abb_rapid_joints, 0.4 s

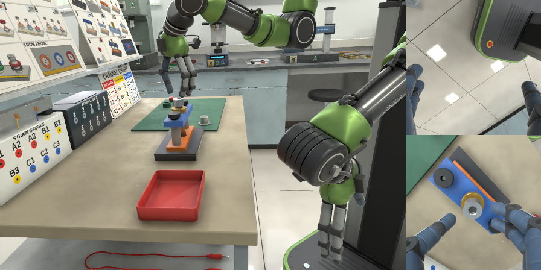R joints 3 12 101 -39 -98 -114, 540 -317 969, 0 0 -100, -18 98 0, 46, tips 0 -32 145, 12 31 147, -12 31 147. L joints -13 27 32 16 -114 25, 418 116 740, -30 7 -95, -94 -19 28, 126, tips 0 75 145, 12 -74 147, -12 -74 147. Torso joints 716. Base. Camera 884 341 1114, -50 -79 -36, -83 55 -5
T_ROB_R: MoveAbsJ [3.4,11.8,100.6,-39.2,-98.5,-114.5], vmax, fine, tool0;
T_ROB_R: g_MoveTo 45.8;
T_ROB_R: Set_thumb [0.0,-31.8,145.5];
T_ROB_R: Set_index [11.5,31.1,147.0];
T_ROB_R: Set_middle [-11.5,31.0,146.7];
T_ROB_L: MoveAbsJ [-12.9,27.4,31.7,16.0,-113.6,25.0], vmax, fine, tool0;
T_ROB_L: g_MoveTo 126.1;
T_ROB_L: Set_thumb [0.0,75.2,145.4];
T_ROB_L: Set_index [11.5,-74.1,146.5];
T_ROB_L: Set_middle [-11.5,-74.1,146.5];
Set_torso [715.6];
Set_base [0.0,0.0,0.0];

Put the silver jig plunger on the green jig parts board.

T_ROB_R: MoveAbsJ [3.6,11.5,99.5,-39.0,-97.3,-113.8], vmax, fine, tool0;
T_ROB_R: g_MoveTo 45.6;
T_ROB_R: Set_thumb [0.0,-31.6,145.4];
T_ROB_R: Set_index [11.5,31.2,146.9];
T_ROB_R: Set_middle [-11.5,30.6,146.6];
Set_base [0.0,0.1,0.0];
